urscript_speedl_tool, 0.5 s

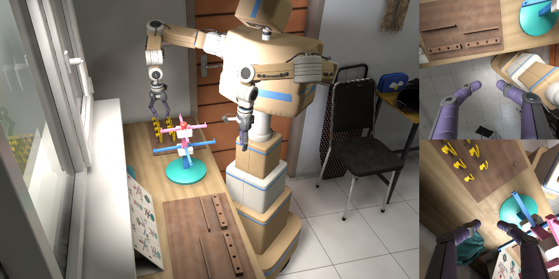R -255 913 1547, 1 100 0, 92 -1 -40, 29, tips 0 -24 146, 0 23 146. L 129 828 1167, -1 100 0, -11 0 99, 27, tips 0 22 146, 0 -22 147. Base. Camera 1177, 0 57 82, 100 1 0

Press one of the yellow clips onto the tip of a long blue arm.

speedl(in_tool([0.149, -0.173, 0.138, 0.00, 0.00, 0.61]), a=5) # right
rq_move(195) # right
set_thumb([0.000, 0.000, 0.000]) # right
set_index([0.000, 0.000, 0.000]) # right
speedl(in_tool([-0.001, 0.000, 0.000, 0.00, 0.00, 0.00]), a=5) # left
rq_move(199) # left
set_thumb([0.000, 0.000, 0.000]) # left
set_index([0.000, 0.000, 0.000]) # left
set_base([0.000, 0.000, 0.000])
